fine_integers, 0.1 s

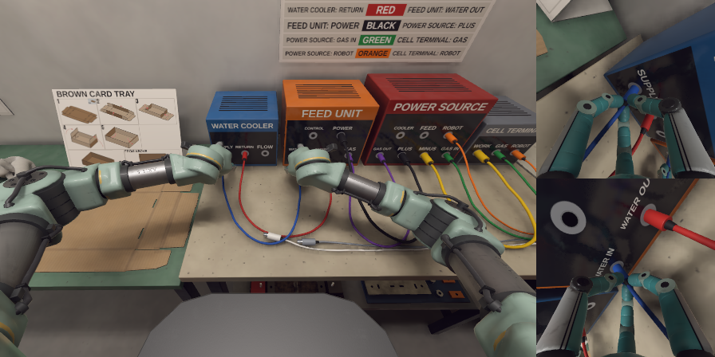R 662 -100 55, 81 1 -59, -59 -1 -81, 8, tips 0 -11 144, 8 8 145, -9 9 145. L 660 145 65, 81 0 -59, 59 0 81, 7, tips 0 12 144, 7 -8 145, -8 -9 145. Base. Head 0 45. Camera 98 0 530, 71 0 -70, 0 -100 0
66203,-9962,5546,-16659,16427,-8414,753,0,-1143,14382,782,831,14451,-885,877,14468,66012,14510,6492,16539,16634,8422,693,0,1155,14376,749,-784,14496,-840,-859,14526,0,0,0,-12,7796

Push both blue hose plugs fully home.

67277,-10075,5637,-16588,16422,-8493,374,0,192,13577,-1309,-751,12847,1215,-723,12968,67085,14619,6567,16469,16616,8496,726,0,-364,13560,-1432,806,12905,1354,825,12838,-4,0,1,-11,7793
